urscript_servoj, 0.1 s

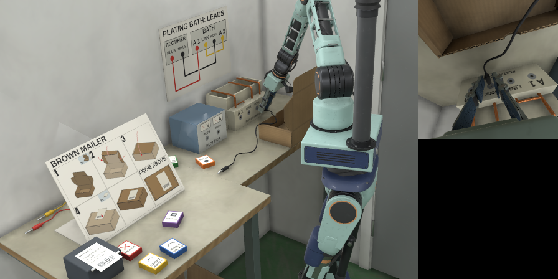R joints 67 44 11 107 47 13 -86, 405 -444 64, 43 -15 -89, 31 95 -1, 25. Torso joints 438. Base. Camera -263 1684 993, 37 -82 -43, -93 -37 -8
servoj([1.1630, 0.7712, 0.1992, 1.8611, 0.8139, 0.2254, -1.5067])
rq_move(209)
set_torso([0.438])
set_base([0.000, 0.000, 0.0000])

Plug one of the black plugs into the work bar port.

servoj([1.1945, 0.7701, 0.2333, 1.8785, 0.8294, 0.1985, -1.5279])
set_base([0.000, 0.000, 0.0004])
